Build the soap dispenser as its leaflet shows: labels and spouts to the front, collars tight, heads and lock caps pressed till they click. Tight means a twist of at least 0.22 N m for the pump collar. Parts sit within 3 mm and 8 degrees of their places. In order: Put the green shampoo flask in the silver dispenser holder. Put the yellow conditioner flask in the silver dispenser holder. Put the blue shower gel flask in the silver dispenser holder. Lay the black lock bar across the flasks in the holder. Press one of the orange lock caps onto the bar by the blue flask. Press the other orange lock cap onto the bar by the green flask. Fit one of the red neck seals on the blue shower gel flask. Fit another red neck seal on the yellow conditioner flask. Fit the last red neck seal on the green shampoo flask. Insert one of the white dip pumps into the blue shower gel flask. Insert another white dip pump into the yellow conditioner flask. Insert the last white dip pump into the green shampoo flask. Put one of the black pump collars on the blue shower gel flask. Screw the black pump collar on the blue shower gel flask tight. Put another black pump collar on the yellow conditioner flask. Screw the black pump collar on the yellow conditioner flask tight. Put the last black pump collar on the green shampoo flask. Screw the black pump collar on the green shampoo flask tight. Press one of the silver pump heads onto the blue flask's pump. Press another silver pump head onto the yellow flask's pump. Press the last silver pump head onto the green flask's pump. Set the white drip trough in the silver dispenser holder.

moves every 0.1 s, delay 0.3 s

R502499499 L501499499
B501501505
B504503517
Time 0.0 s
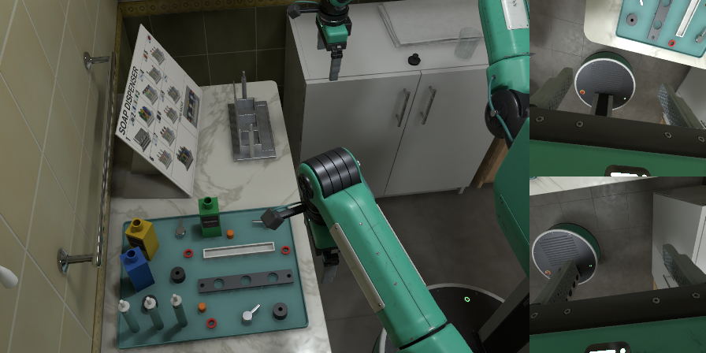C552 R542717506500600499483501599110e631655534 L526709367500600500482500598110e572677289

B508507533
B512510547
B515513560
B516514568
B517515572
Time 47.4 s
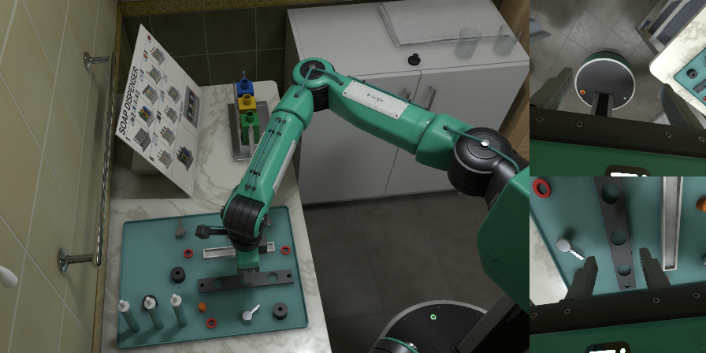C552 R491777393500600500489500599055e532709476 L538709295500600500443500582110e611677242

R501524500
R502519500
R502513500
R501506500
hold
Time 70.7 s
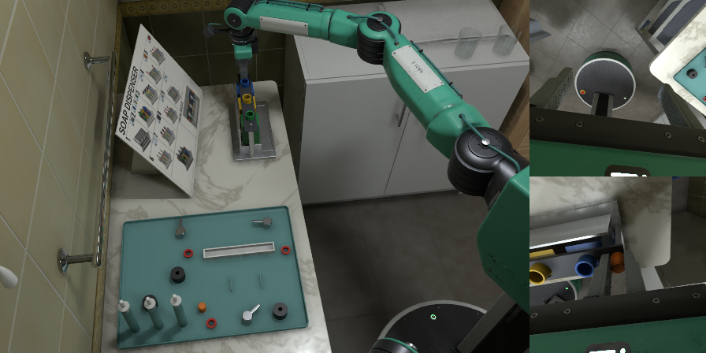C552 R488761545500600500490500599017e572699506 L537709295500600500443500582110e611677242

R504502498
R502502499
R502503500500499500500
hold
R502504500
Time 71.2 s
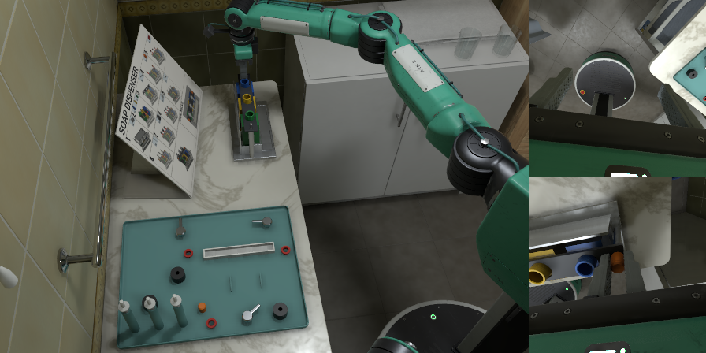C552 R488761545500600500490500600017e572699506 L537709295500600500444500583110e611677242

R502505500
R501506500
hold
R501507500
R501507501
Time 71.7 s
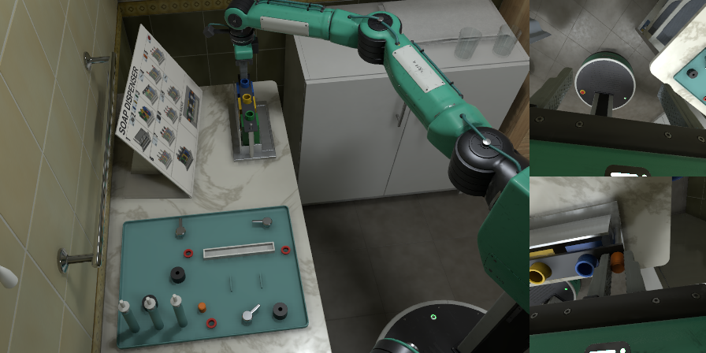C552 R488761545500600500489500599017e572699506 L538709295500600500444500583110e611677242

hold
hold
R500500501
hold
hold
hold
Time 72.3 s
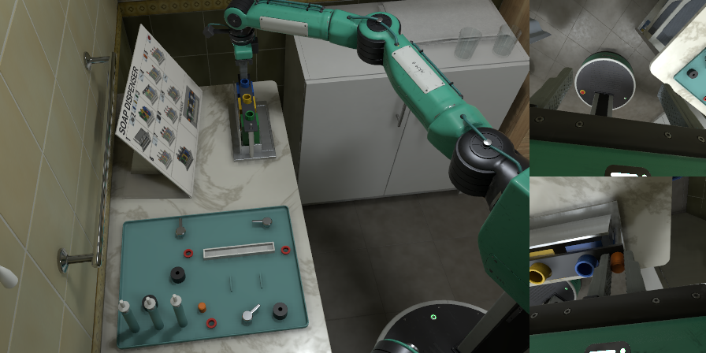C552 R487762545500600500489500599017e571699506 L538709295500600500443500583110e610677242

hold
R501501500
R501503500
R501505500
R501506500
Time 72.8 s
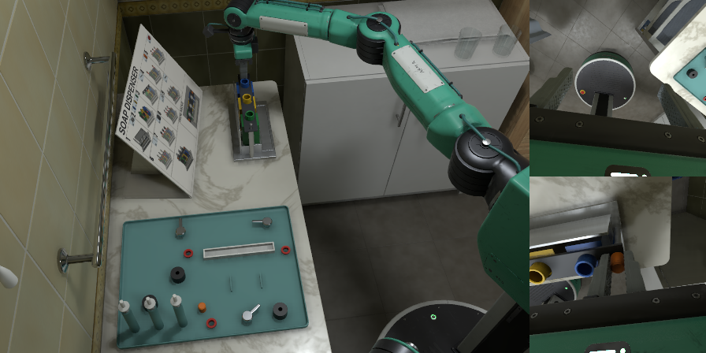C552 R487761545501600500489500599017e572699506 L538708295500600500444500583110e611677242

R501508500
R501510500
R501511500
hold
hold
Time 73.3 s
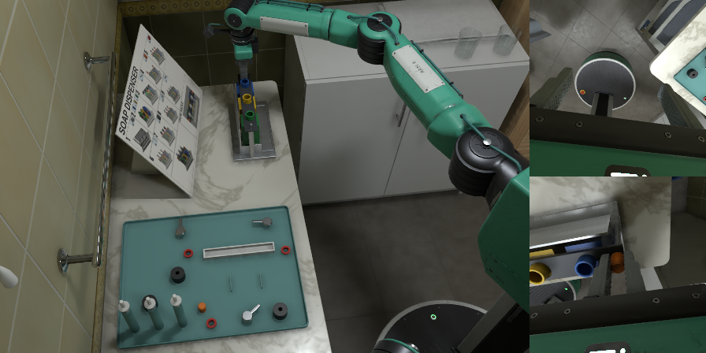C552 R487762545500600500489500599017e571699506 L538709295500600500443500583110e610677242

R501506500500500499514
R501500500500500499511
R501489499
R501479496500500501500
R501477481500501502500
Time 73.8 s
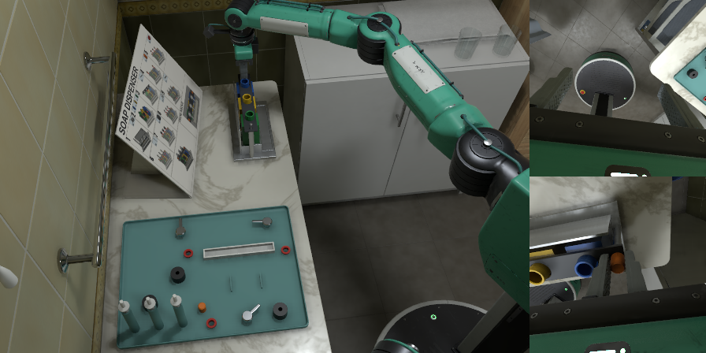C552 R488762545500600500490500599031e571699506 L537709295500600500443500583110e610677242

R499482465500502502500
R495490452500502502505
R494495448500502502503
R494499445499502503500
R495499445499503503500
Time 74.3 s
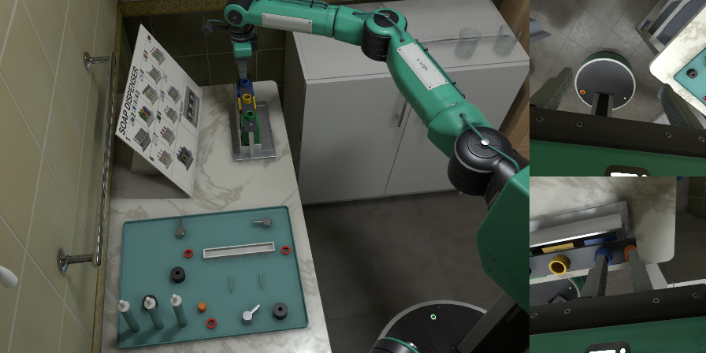C552 R486754536499600500491500600029e577697508 L538708295500600500443500582110e611677242

R495500444499503503500
R494501443499503504500e496503499
R494502444499503504500e492505498
R494502444499503504503
R494503445499503504500
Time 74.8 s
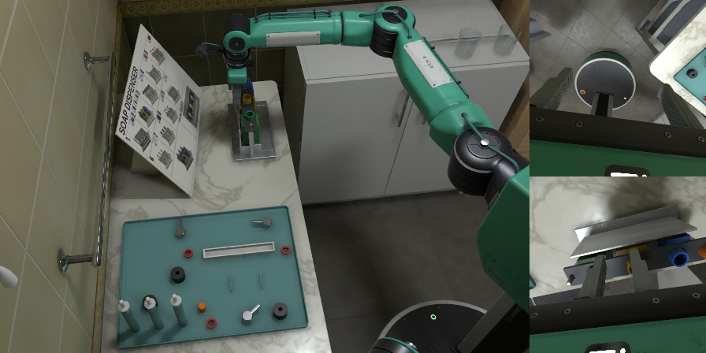C552 R482754507494600500496499600031e579696509 L538709295500600500443500583110e611677242

R495503445499504504500
R494503444499504504500
R494504444499504504500
R494504445500503504500
R495505445500503504505
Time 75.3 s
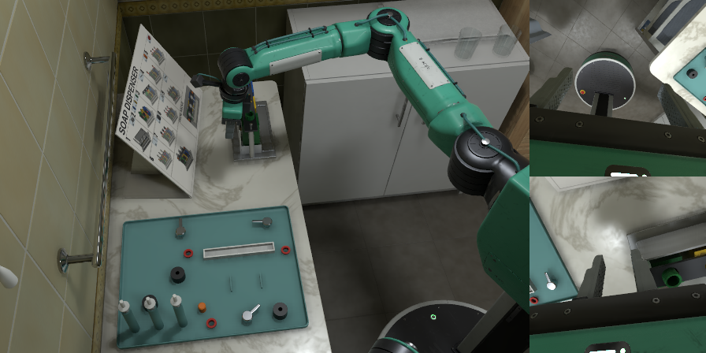C552 R478756478487599501502500600034e574697507 L537709295500600500443500583110e611677242

R495505445500503504500
R494505445499504504497
R494505445499504504500
R494506446500504504500
R495507446500503504500
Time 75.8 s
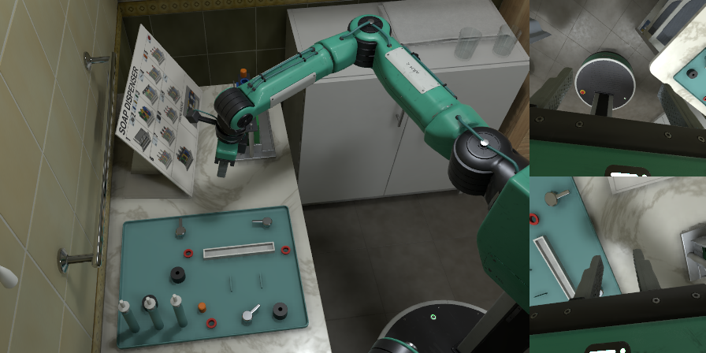C552 R474759450480598502509499600039e561699501 L537709295500600500443500583110e611677242

R495508445500503504500
R495508446500503503500
R494509445501503503500
R494510446501503504500e465510465
R495511447500503504500
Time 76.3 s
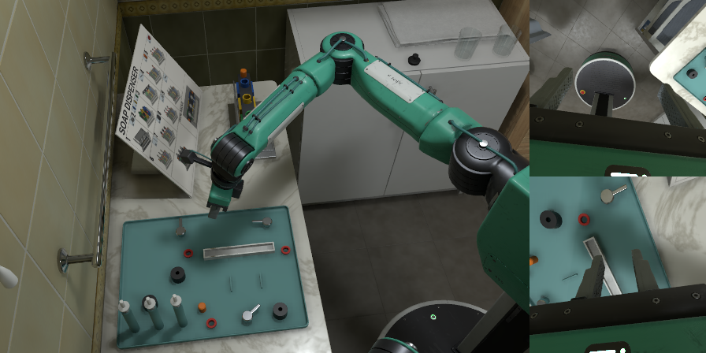C552 R471764421474597504516500599036e544705488 L537709295500600500443500583110e611677242

R495512447500503503500
R495515448500503503500
R495518451500502503500
R496520456500502502500
R498521469500501502500
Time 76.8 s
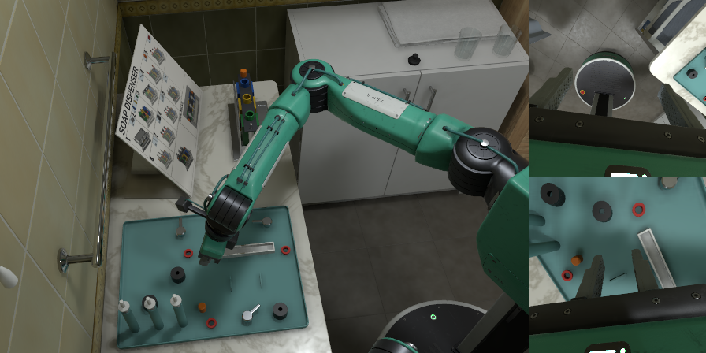C552 R467770394470595507521499598036e527711469 L537708295500600500443500583110e611677242

R500518482e491507480
R501510493500500501500
R501502498
hold
hold
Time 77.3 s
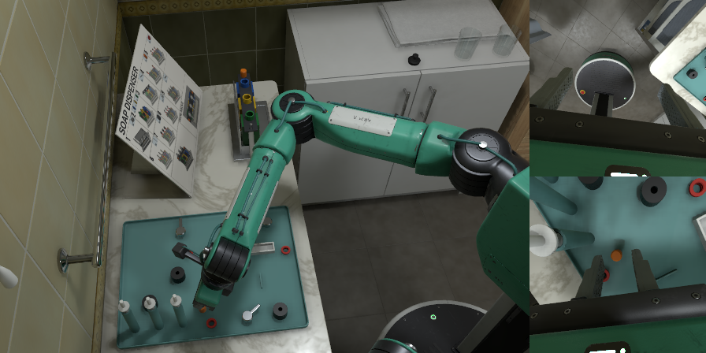C552 R465781377467594508524500597036e520715456 L537709295500600500444500583110e611677242

R500506500
R500514500
R501520500499501500500
R501521500
R501517500
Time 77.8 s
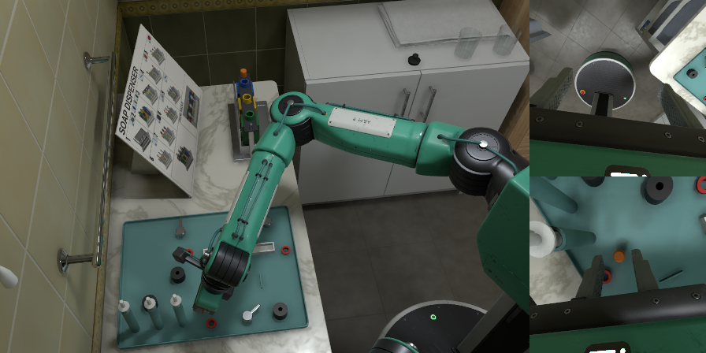C552 R464784377467594509524500597036e520717456 L537709295500600500443500583110e611677242

R502512500
hold
R501500500
hold
R501499500500500500472
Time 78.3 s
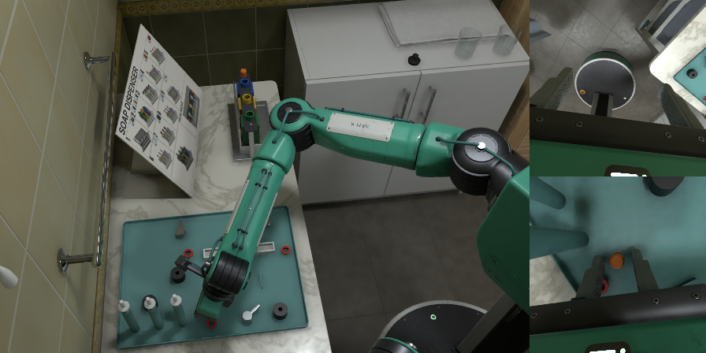C552 R464792377467594508525500597036e520720455 L537709295500600500443500583110e611677242

hold
hold
hold
hold
hold
R502489502
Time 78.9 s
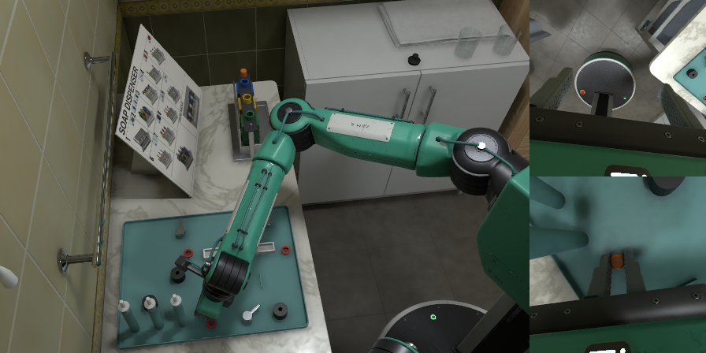C552 R464792377467594508525500597017e520720455 L537709295500600500443500583110e611677242

R503479506500499501500
R506472520500498501500
R510473535501498500500
R512474544500497499500
R513476547500496500500
R513477548500496500500
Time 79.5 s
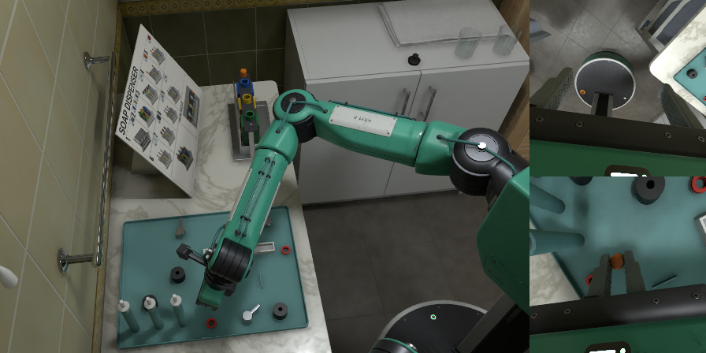C552 R466783385466594508523500597017e524715464 L537709295500600500444500583110e611677242

R513479549501496500500
R513480549501496500500
R513481549500495500500
R513482549500495499500
R513482550500495499500
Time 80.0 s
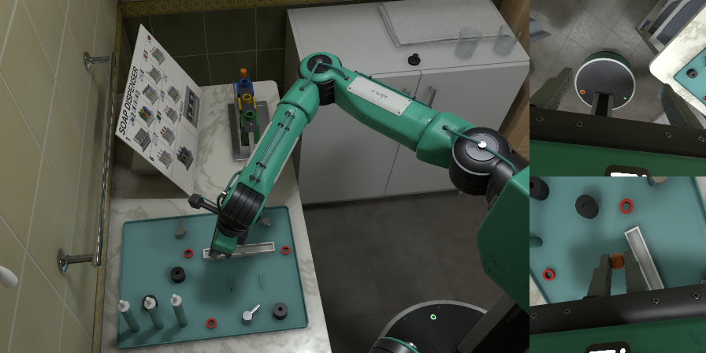C552 R472772410466594505515500599017e540707486 L537709295500600500443500582110e611677242

R513482550501495500500
R513482549501495500500e541491526
R514483549500495500500e541493521
R513484550500495500500
R514485551501495500500
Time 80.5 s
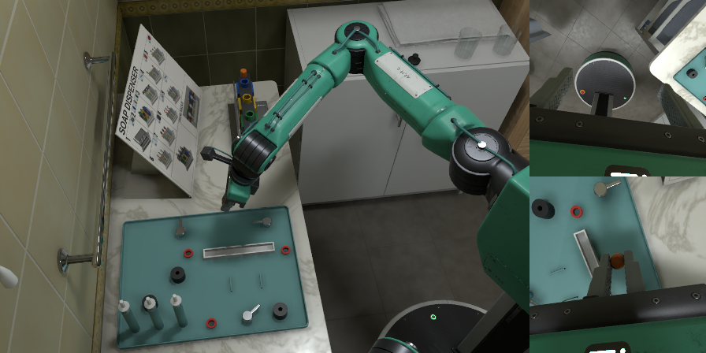C552 R479763436466594502506500600017e562699502 L537709295500600500443500583110e611677242

R513485550500496500500
R513485551500496500500
R513486552500496500500e536497509
R513488551501496500500e533498507
R514490551501496500500e530499505
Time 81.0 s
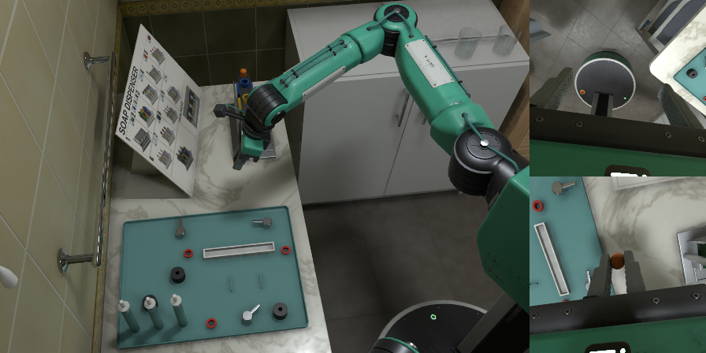C552 R486755463466594499497500600017e585694510 L537709295500600500443500583110e611677242

R513493548501497500500
R512496542500498500500
R508502529
R505507515500499500500
R502506505
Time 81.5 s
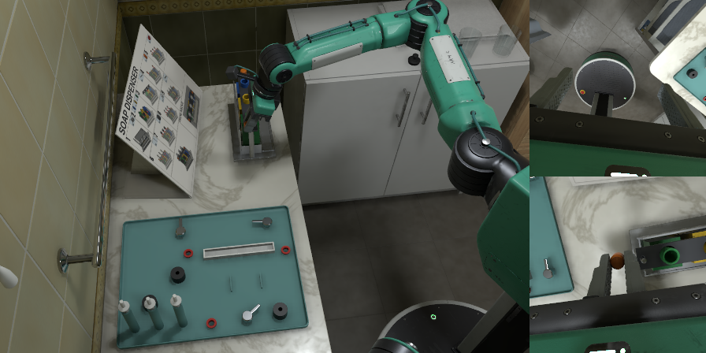C552 R492751488466594497490500600017e601693513 L538709295500600500443500583110e611677242

hold
hold
hold
R503499500
R504500502501499500500
R504501502
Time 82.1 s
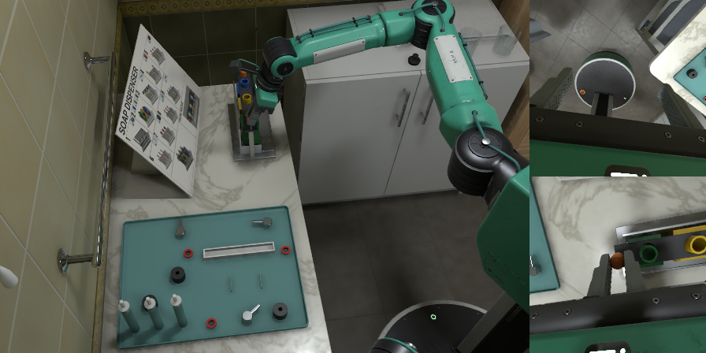C552 R493754492466594496490500599017e603693513 L537709295500600500444500583110e611677242

R503502501500499500500
R502504500
R501504500
R501504499
R502504499
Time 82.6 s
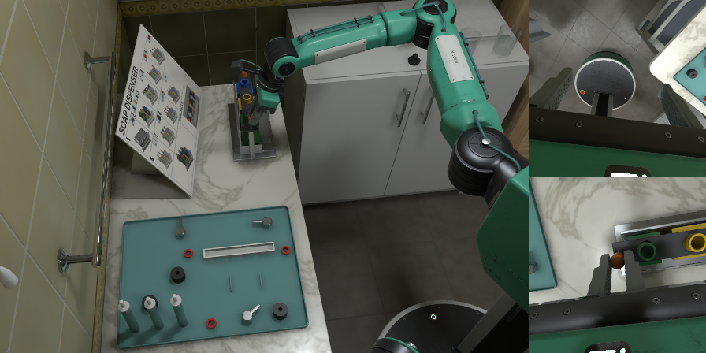C552 R494755493466594496488500599017e604693513 L537709295500600500444500583110e611677242

R502504499
R502506500
R502508500
R502510500
R502512500
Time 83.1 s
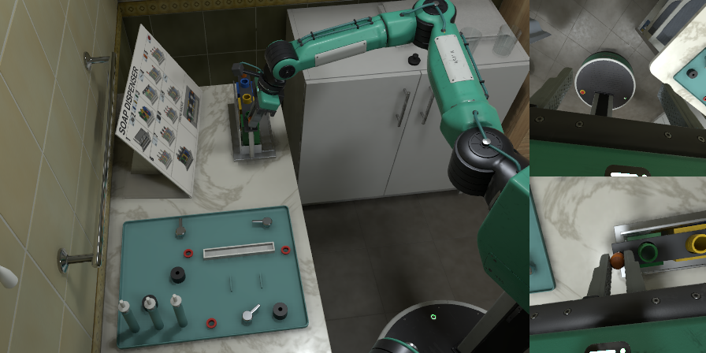C552 R494756493465594497488499599017e604693513 L538709295500600500443500583110e611677242

R502513500
R502515499
R502514499e495504500
R504507499e497504500
R504507499
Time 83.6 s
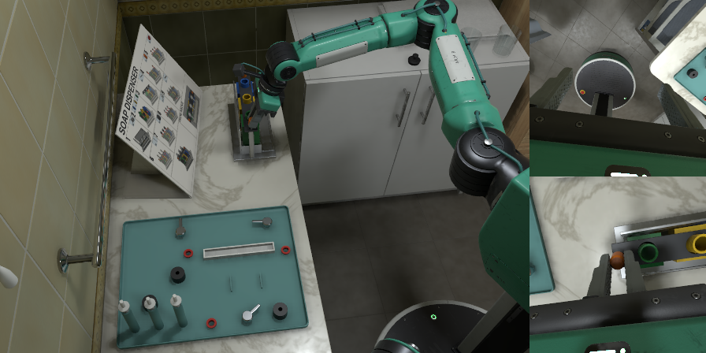C552 R493759493464593497488499599017e603694513 L538709295500600500443500582110e610677242

R504508499
hold
hold
R503510499
R503512499
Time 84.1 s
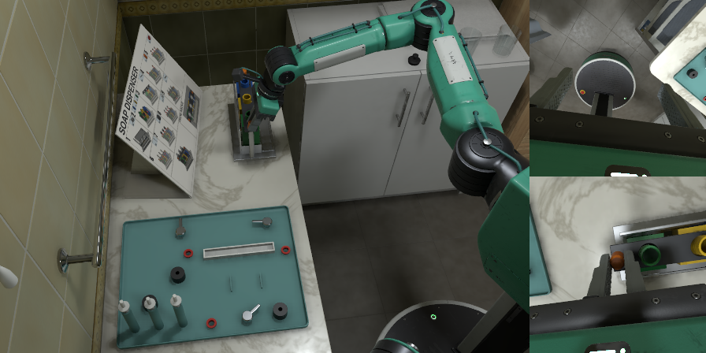C552 R493761493465593497489499599017e603694513 L538709295500600500443500582110e611677242

hold
hold
hold
R503514499
R502515500
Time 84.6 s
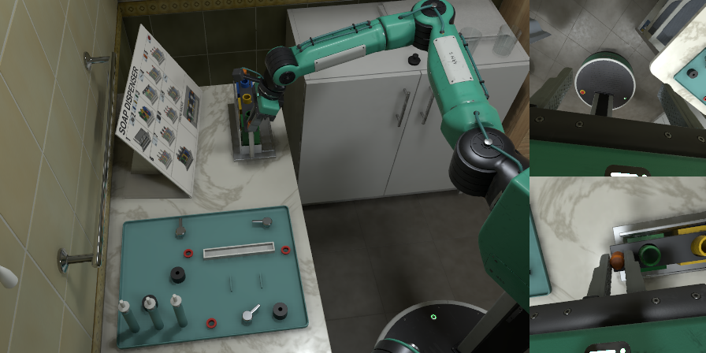C552 R493761493464593497489499599017e603694513 L538709295500600500443500583110e610677242

R502515500
hold
hold
R502507500500500497515
R502499500500500497511
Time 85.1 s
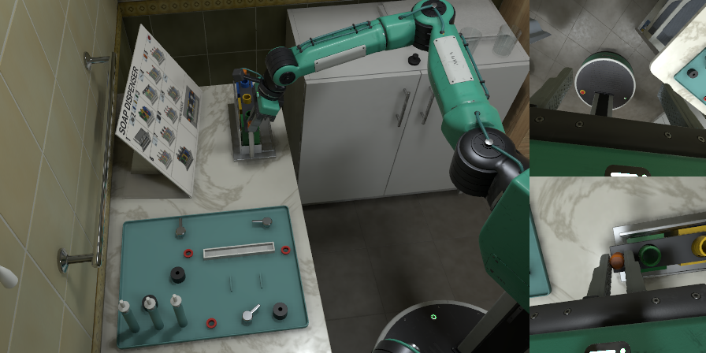C552 R493761493464593497488499599017e603695513 L538709295500600500444500583110e610677242

R500487501
R501478499
R507478487500500499500
R511485473500500498505e495498499
R512496460500500496500e489500499
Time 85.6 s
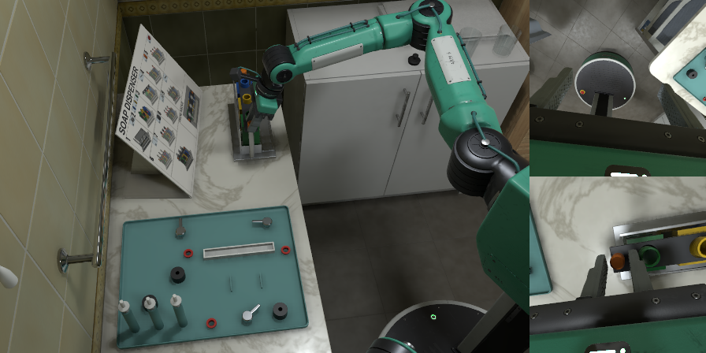C552 R493758493466594496488500599028e603694513 L537709295500600500444500583110e610677242

R513504452500500495500e483499498
R515510450501500494503e481496498
R517512449501500494506e477500497
R517513450501500494500
R516514450500500493500
